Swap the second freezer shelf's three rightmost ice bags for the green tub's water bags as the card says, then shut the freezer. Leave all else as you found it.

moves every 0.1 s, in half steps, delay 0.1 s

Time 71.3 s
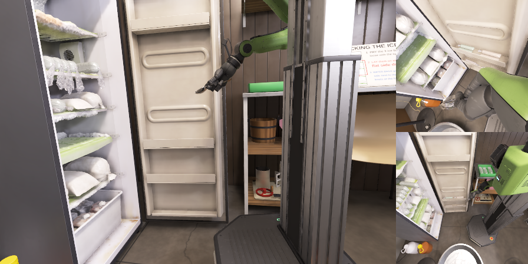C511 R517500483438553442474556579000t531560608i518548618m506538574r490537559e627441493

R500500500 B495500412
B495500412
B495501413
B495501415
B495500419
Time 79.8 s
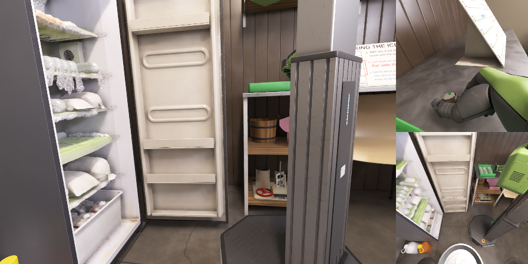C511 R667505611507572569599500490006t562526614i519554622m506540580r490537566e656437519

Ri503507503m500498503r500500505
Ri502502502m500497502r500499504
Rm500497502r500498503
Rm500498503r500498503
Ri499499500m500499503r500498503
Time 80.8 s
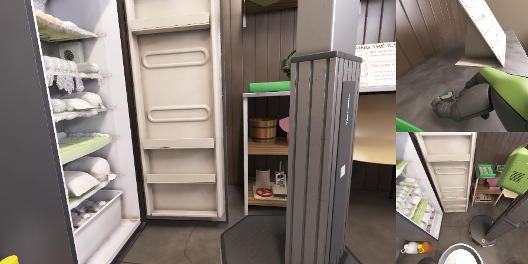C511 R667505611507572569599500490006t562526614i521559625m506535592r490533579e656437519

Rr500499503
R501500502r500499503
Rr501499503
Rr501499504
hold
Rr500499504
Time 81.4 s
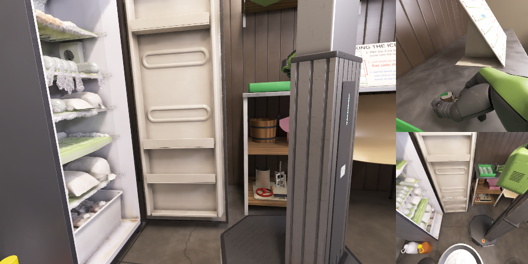C511 R667505612507572569599500490006t562526614i521559625m506535592r491532585e656437519

Rm499505508r499505508
Rm499506508r499505508
Rm499505508r499506508
Rm500503505r499505507
Rm500501504r499504506
Rm500501504r500503505
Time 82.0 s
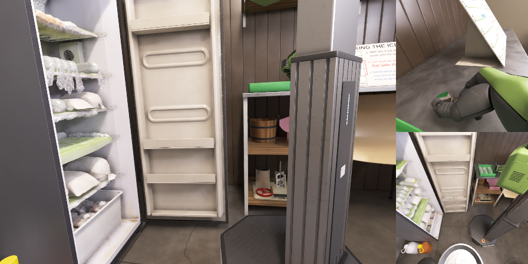C511 R667505612507572569599500490009t562526614i521560625m505541602r490539597e656438519

Rm500501504r500501504
R498500501500500500500m500501504r500501504
Rm500501504r500501504
Rm500501504r500501504
Rm500501504r500502504
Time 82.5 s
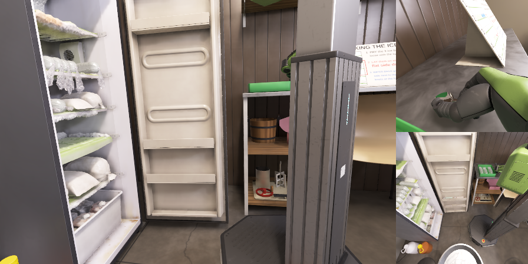C511 R667505612507572569599500490010t562526614i521560625m505543609r489541605e656438519

Rm500502504r500502504
Rm500502504r500502504
Rm500502504r499502504
Rt500499500m500502504r499502503
Rt501498500i500506500m499504504r499504504
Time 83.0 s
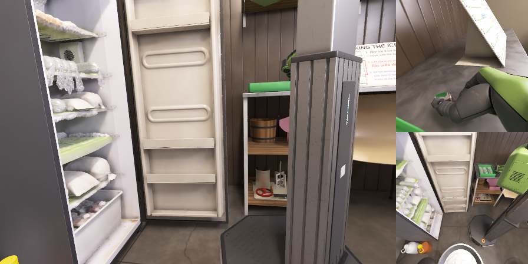C511 R667505612507572569599500490011t562526614i521559625m505545615r489544610e656438519

Rm499511507r500511506
Ri500506500m499511506
Ri500508501m500510505r501511506
Rm500510503r502511505
Ri500504500m500509502r501511505
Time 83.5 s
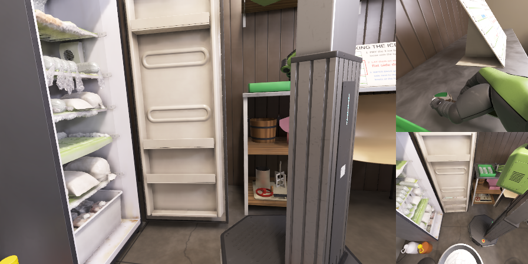C511 R667505612507572569599500490024t563524614i521569626m504558623r489549613e655438519

Rm500509501r500511505
Rm500508501r498511505
R506504498t499501500r498511505
Rr497511505
Rt499502500r497511505
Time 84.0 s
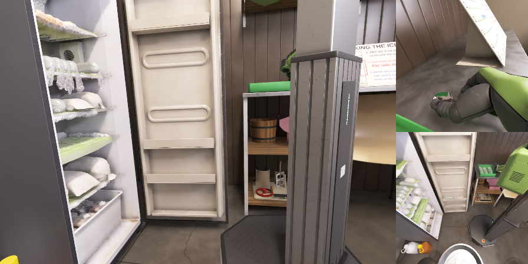C511 R666505612507572569599500490031t562524614i521571625m504571625r489553614e655438519

Rr496511505
Rr497511505
Rr498511505
R507504496r500511505
R507490490501502498500r501511505
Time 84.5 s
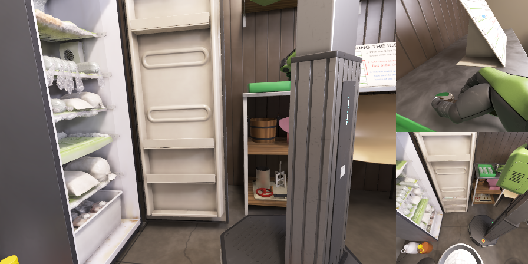C511 R666504612507572569599500490030t562526614i521571625m504571625r488554614e655438519

R506472484504502493500r502511505
R503456482507500490500r503512504
R497448482507500490500r500512503
R495448483504502486500r498508502
R494454485502504485500t497500503r497503501
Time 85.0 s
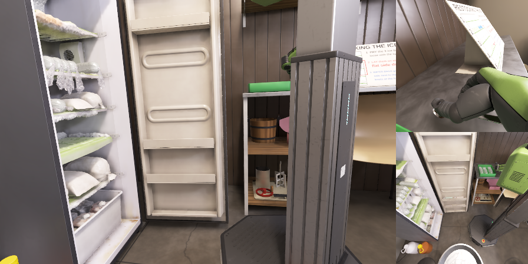C511 R667496608513568572599493489030t562526614i521571625m504571625r490572621e662430519

R498472492499504490500t495501504
R499490498t494501504
Rr500499500
Rt497500502
R501500496498498499500t487497504i500504500m500504500r500503500
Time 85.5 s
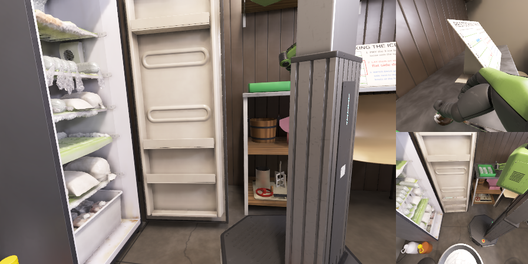C511 R666491607518568571598487487029t555527618i521571625m504571625r487572621e662428519

R499502475483496484500t463485506i500513500m500512500r500512500
R499504448462494469500t464479505i500517500m500517500r500515500
R496508428447492461500t475482502r500513500
R493510419441488461500t489490500r500507500
R487512414436486465500
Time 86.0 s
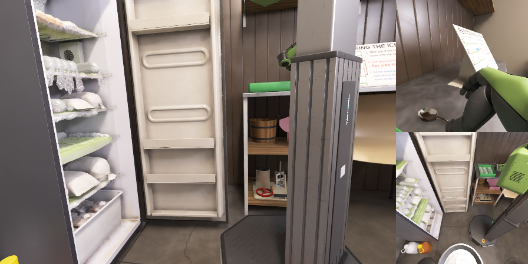C511 R667492595531580552593464499066t518507625i521587625m504588625r487587622e664428517

R485516413432486468500
R480520416430484475500
R478524417429482479500
R476528417428480483500
R472534419428478490500
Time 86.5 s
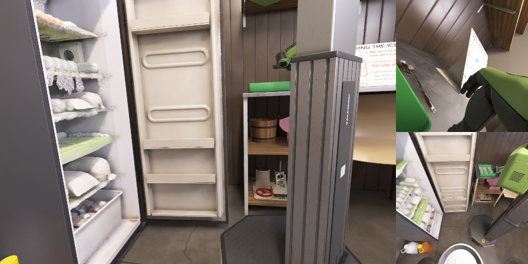C511 R663497571549587506579453539069t515505625i521588625m504589625r487589622e665433510

R471538423429476494500
R470542427430472497500
R470546434432468501500
R470550440433464505500
R471552444435460506500
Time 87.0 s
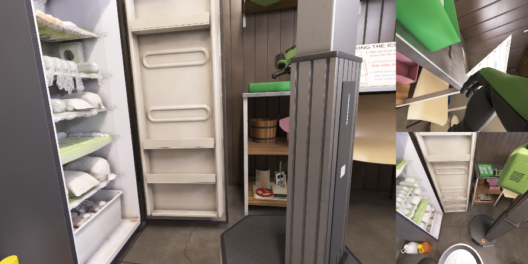C511 R656509549557574465559492580069t515505625i521588625m504589625r487589622e663441501

R470554448438458510500
R471554450441456511500
R469556451441454511500
R471556452443450512500
R470558453446448514500
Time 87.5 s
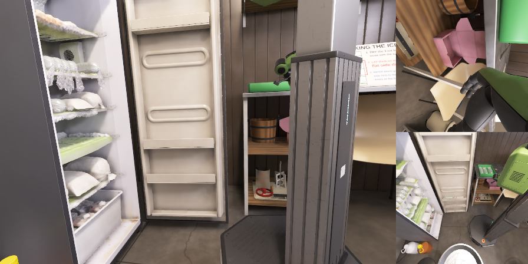C511 R650520537568558455527538589069t515505625i521588625m504589625r487589622e659449491

R471558452450446515500
R469558451450444515500
R471558450452442514500
R470558453454442513500
R471558452458440514500
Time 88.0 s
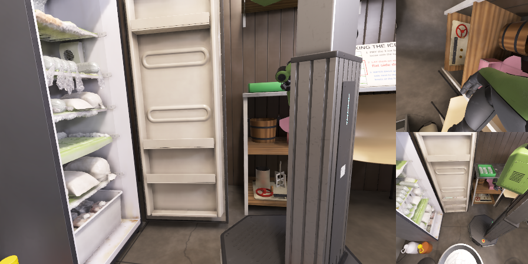C511 R644535525582548469481574564069t515505625i521588625m504589625r487589622e653455480

R471558452460438514500
R473558450460438514500
R471558450462436513500
R471558450464434513500
R471558450467432514500
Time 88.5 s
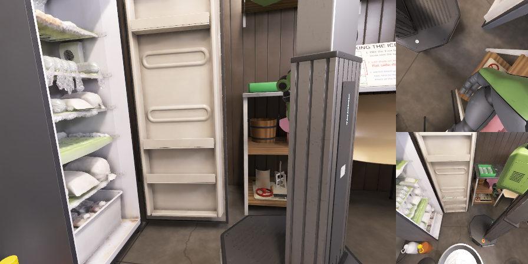C511 R637550514586552499449585514069t515505625i521588625m504589625r487589622e645461470

R471558452468432513500
R473556452470432513500
R473556452472432512500
R475554451474430512500
R473554452474428512500
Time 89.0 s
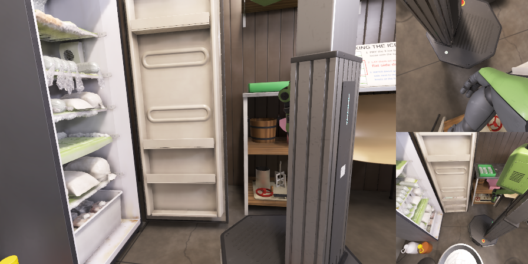C511 R629567502567565535452574454069t515505625i521588625m504589625r487589622e637464461

R475554451476428511500
R475554451478428511500
R476552453481428512500
R477548457482430511500
R478542461484438511500
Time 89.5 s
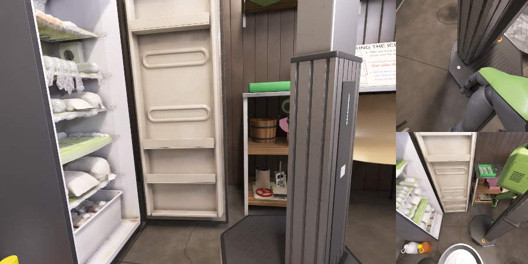C511 R623580492535578552483560422069t515505625i521588625m504589625r487589622e629466458

R484526473490460507500
R493510490497484503500
hold
R500500500500500500500
hold
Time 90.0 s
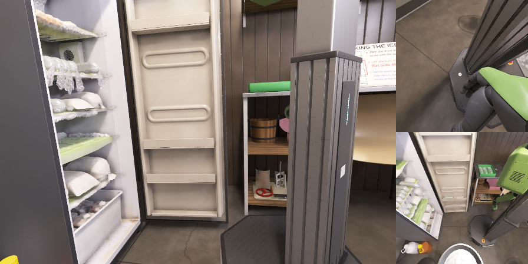C511 R620584487519582554500555417069t515505625i521588625m504589625r487589622e626467457

R498492501e498494501
R500480500e500480500
R499464498e500464500
R499452498e503454497
R500444500e507450494
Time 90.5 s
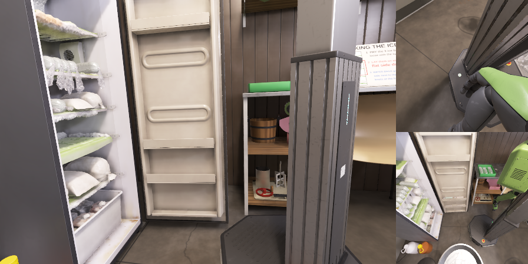C511 R620576487519582554500555417069t515505625i521588625m504589625r487589622e627461457

R500448500e507452494
R501454502e502456499
R502456499e500456500
R500458500e499456502
R500458500e499456502
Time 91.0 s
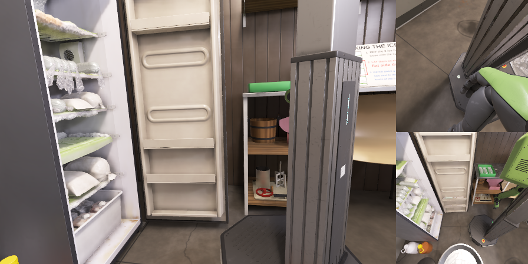C511 R620565487519582554500555417069t515505625i521588625m504589625r487589622e627449456

R500456500e499456502
R500462500e493458506
R500476500e492470509
hold
hold
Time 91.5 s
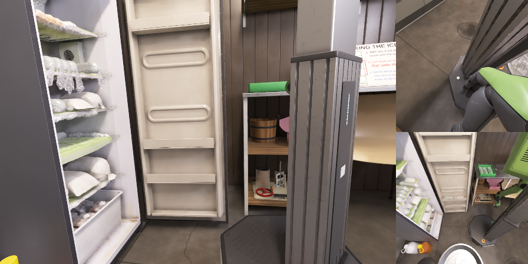C511 R620557487519582554500555417069t515505625i521588625m504589625r487589622e626440457

hold
hold
hold
B501500502
B506500511
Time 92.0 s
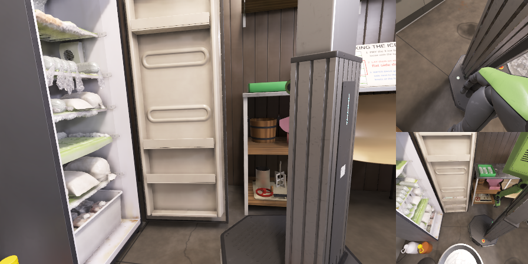C511 R620557487519582554500555417069t515505625i521588625m504589625r487589622e626440457

B515500525
B524501540
B532502554
B538502564
B543503570
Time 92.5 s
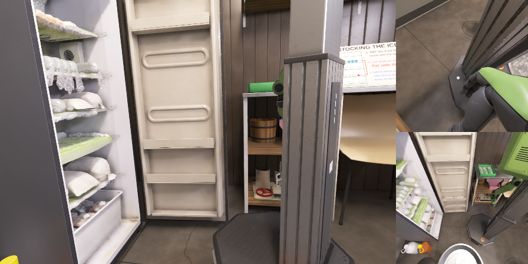C511 R599558504509582557515555418069t515505625i521588625m504589625r487589622e613440473

B545503575
R498498500 B546503577
B544503573
B541503568
R502500498 B536502560
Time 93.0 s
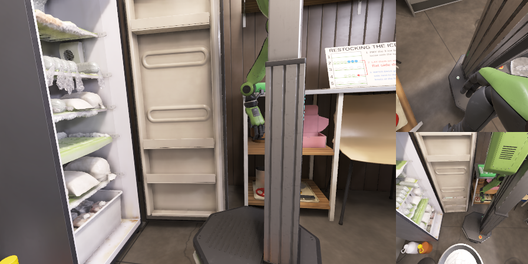C511 R566557520495582557534555424069t515505625i521588625m504589625r487589622e585440495

B529502548
B521501534
B512501519
B504501507
R504500499 B500501506
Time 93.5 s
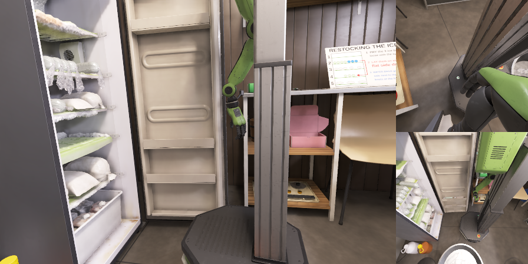C511 R550557525489582556542555428069t515505625i521588625m504589625r487589622e571440502

B499501512
B500501521
B500501528
B500501535
B500501541
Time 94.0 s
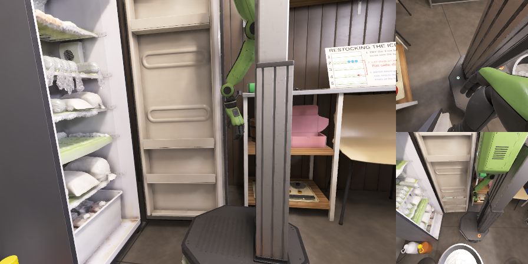C511 R545557525484582555549555432069t515505625i521588625m504589625r487589622e568440504

B500501548
B500501553
B500501558
B500501563
R498500499 B500501568
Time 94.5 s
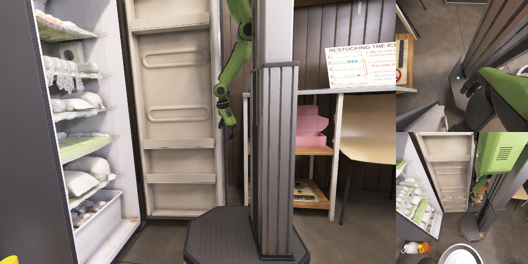C511 R533557524474582551560555442069t515505625i521588625m504589625r487589622e559440508

B500501574
B500501577
B500501580
B500501583
B500501586
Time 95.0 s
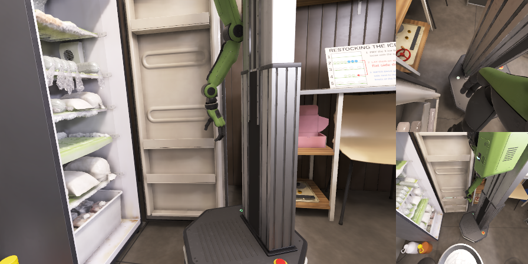C511 R515557519461582542574555461069t515505625i521588625m504589625r487589622e545440510

B499501587
R500498500500498500500 B499501588
B500501589
R500500500 B500501590
B499501588
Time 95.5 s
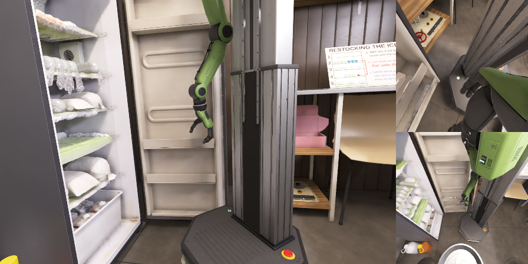C511 R497557507449582527582555487069t515505625i521588625m504589625r487589622e528440509

B499501587
B500501586
B500501583
B499501579
B499501575
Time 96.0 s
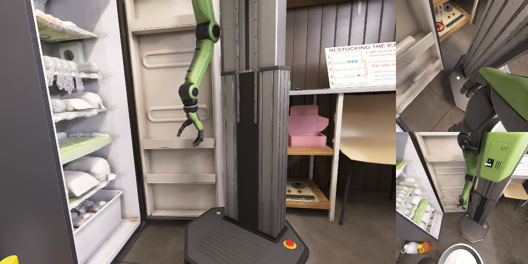C511 R485557491444582511583555512069t515505625i521588625m504589625r487589622e514440502

B499501573
B499501569
B499501563
B500502557
B500502551
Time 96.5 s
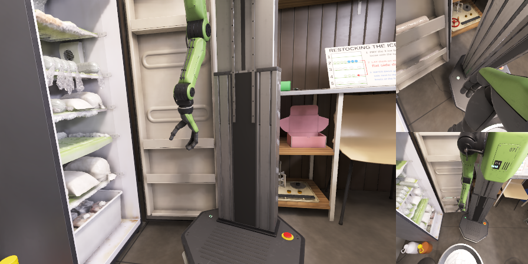C511 R479557475443582496577555533069t515505625i521588625m504589625r487589622e505440494

B499502545
B499502539
B499502533
R500500502500502500500 B499502525
B499502519
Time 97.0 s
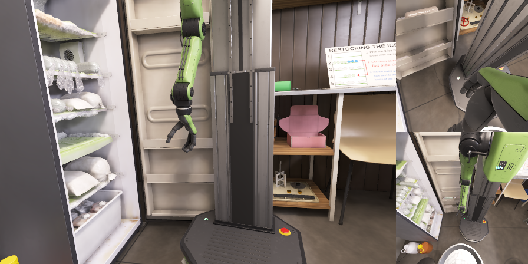C511 R477557468443582490572555541069t515505625i521588625m504589625r487589622e500440489

B499502512
hold
hold
B500500500
E489504
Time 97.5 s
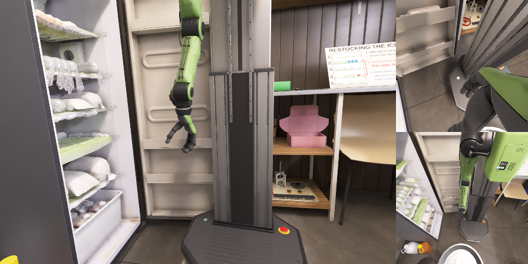C511 R477557467444582489572555543069t515505625i521588625m504589625r487589622e500440488

E464515
E432529
E408540
E403542
E420534
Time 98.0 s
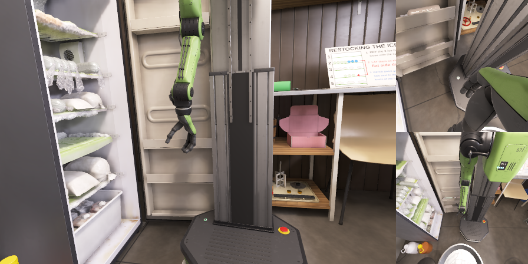C511 R477557467444582489572555543069t515505625i521588625m504589625r487589622e500440488

hold
hold
hold
hold
hold
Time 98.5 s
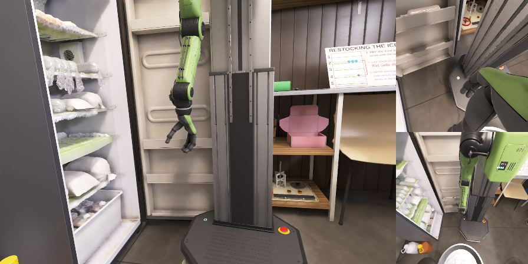C511 R477557467444582489572555543069t515505625i521588625m504589625r487589622e500440488

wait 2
R477480516507498502500
R452458532514498505500
R433442546518496508500
R427436547519496510500
R424432550521494511500
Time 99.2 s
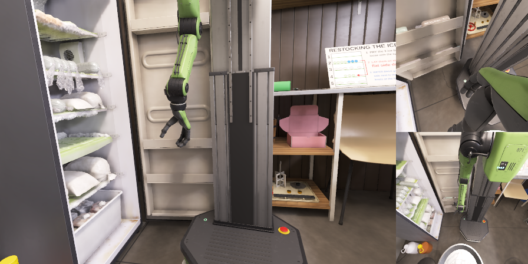C511 R467548474440580495568554549069t515505625i521588625m504589625r487589622e495436497

R424430550521494511500
R424428550523492511500
R423428548523492511500
R423428548524492513500
R424426550524490513500
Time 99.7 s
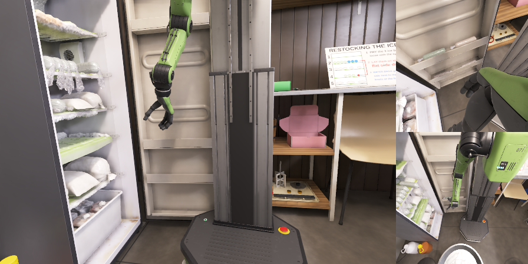C511 R446528487432573507559548565069t515505625i521588625m504589625r487589622e483428507

R426426549526490512500
R427426547526490512500
R429424545526490512500
R429424545528488512500
R429424545528488512500
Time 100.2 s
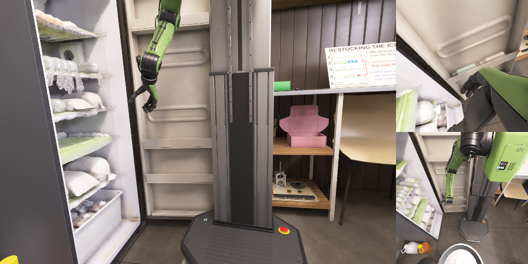C511 R427509500424563516547537580069t515505625i521588625m504589625r487589622e470418514

R429422545530490513500
R431422546530490513500
R431422544530488513500
R433420544532488513500
R432420542532488513500
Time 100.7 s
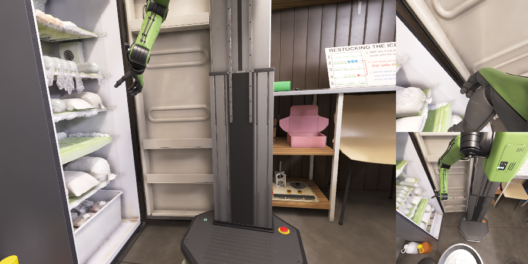C511 R409489511416549522535519592069t515505625i521588625m504589625r487589622e456406516

R434418541534490512500
R436420541534490512500
R441424537532490511500
R450436531527492510500
R469460518516496506500
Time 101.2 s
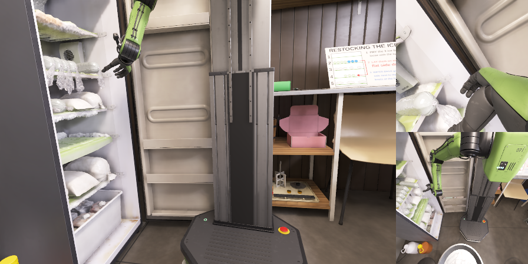C511 R394470520410535525526497597069t515505625i521588625m504589625r487589622e445395515

R489484507
hold
hold
hold
hold
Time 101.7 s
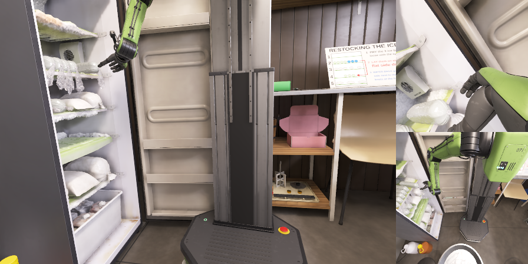C511 R392467522409532526525493597069t515505625i521588625m504589625r487589622e444394515

R485500506500500502500
R468500512502498501500
R460502514
R460502514502498500500
R460502514502500501500
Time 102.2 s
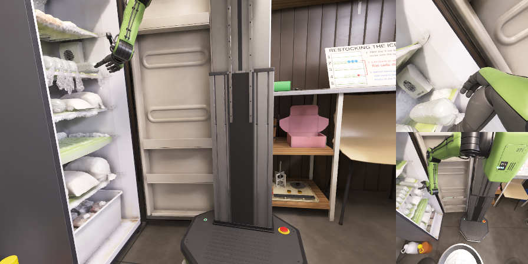C511 R383467525408530525524492597069t515505625i521588625m504589625r487589622e443394513

R460500514502500501500
R464502513
R466502513
R472502511
R476502510
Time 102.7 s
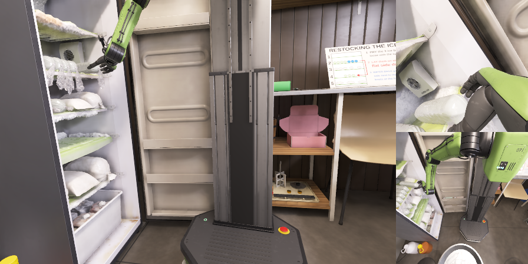C511 R374468528408530526524491597069t515505625i521588625m504589625r487589622e441396511

R477502508
R477502506
R477502508
R477502508
R475502508
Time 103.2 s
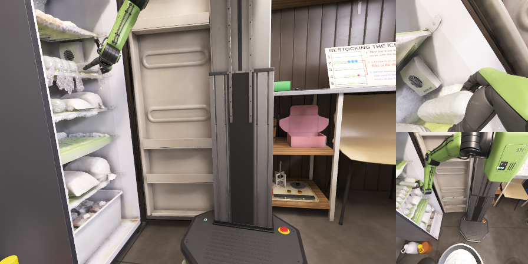C511 R369468530408530526524491597069t515505625i521588625m504589625r487589622e440398509

R477502508500500500500
R487502505
R496500501500500500500
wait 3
Rt500502500i500496500m500496500r500496500
R500498500t500503500i500495500m500495500r500495500
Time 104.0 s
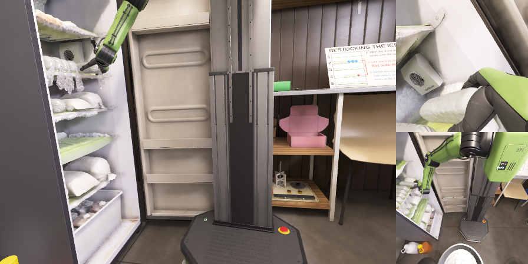C511 R366468531408530526524491597069t515505625i521588625m504589625r487589622e440399507

R500496500i500495500m500495500r500495500
R502494500502500500500t500503500i500495500m500495500r500495500
R502494500t500503500i500495500m500495500r500495500
Ri500495500m500495500r500495500
R500496500500500500500t500503500i500495500m500495500r500495500
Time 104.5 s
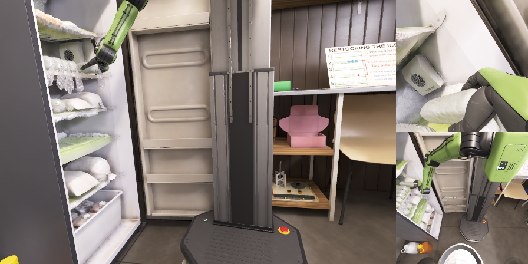C511 R366468531408530526524490597055t515509625i521579625m504580625r487580622e440398508

R500494500t500503500i500495500m500495500r500495500
R500494500502500500500t500504500i500495500m500495500r500495500
R500496500502500500500t500504500i500495500m500495500r500495500
R500496500t500504500i501500500m500495500r500495500
R500494498t500505500i500501500m500495500r500495500
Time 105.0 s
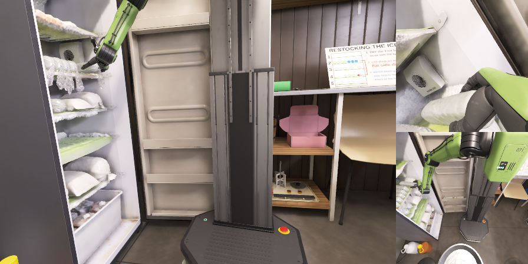C511 R366467531408530526524489596045t515514625i521574626m504573625r487572622e439398508

Rt500501500i500499500m500499500r500495500
R501494498502500501500t501514498i500491499m500496499
Rt502528493i500483496m500491496
R500492498t504538488i499479494m500487495r501494498
R502490500502498501500t503536489i499479494
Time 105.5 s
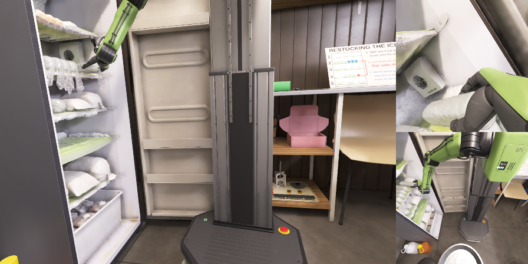C511 R365466531408529526524488596040t515517624i521573625m503573625r487569622e439397508

R502486500504498501500t504537488i499477494m501485496
R502482500506498500500
R501476498507498502500m502486496
R501470498509498504500
R501466498509498504500
